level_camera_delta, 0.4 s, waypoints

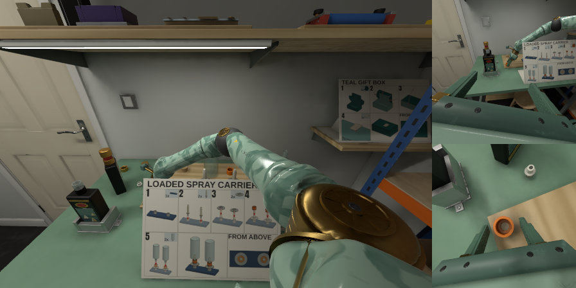R -303 531 467, -49 87 7, 18 2 98, 65. L -408 285 -77, 12 22 97, 95 25 -18, 110. Base. Head -54 29. Camera 572, 0 48 88, 100 0 0

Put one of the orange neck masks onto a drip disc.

R497506501500500500500 L500500500
